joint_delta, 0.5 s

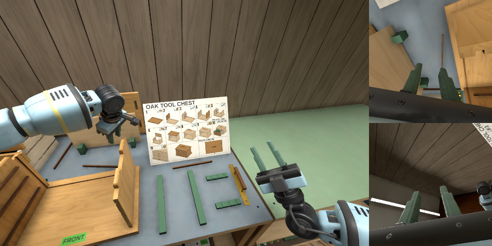R joints 67 64 -94 118 -101 -67 -86, 450 -215 279, 65 44 62, 14 73 -67, 38. L joints 105 40 -93 83 73 -91 -63, 583 313 185, 17 27 -95, -95 28 -9, 33. Torso joints 490. Base. Head 2 36. Camera 137 3 589, 81 3 -59, 4 -100 0

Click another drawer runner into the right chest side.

R501500500500500500500500 L427503481409527535571500 B500500500
